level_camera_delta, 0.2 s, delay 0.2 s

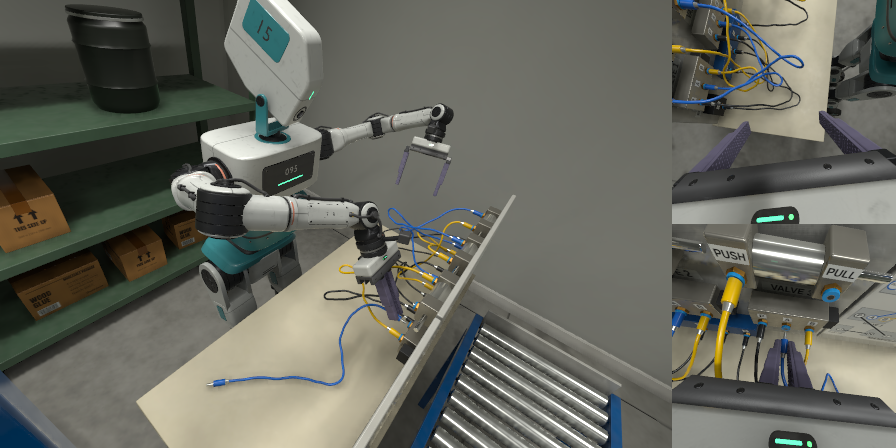R 229 596 476, 45 83 -34, -61 1 -79, 12. L 365 509 974, -15 91 -38, -93 0 38, 128. Base. Camera 764, 8 59 80, 99 -14 0

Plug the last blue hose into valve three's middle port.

R510500491500500500488 L500500500 B500500500
